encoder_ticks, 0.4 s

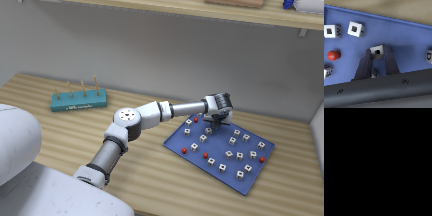R joints -9 90 93 63 111 76 -65, 934 -231 23, 41 6 -91, 14 -99 -1, 22. Torso joints 570. Base. Camera 91 -289 867, 69 26 -68, 36 -93 2
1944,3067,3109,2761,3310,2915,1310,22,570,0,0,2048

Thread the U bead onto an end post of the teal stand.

1942,3084,3099,2764,3299,2930,1315,0,570,0,0,2048
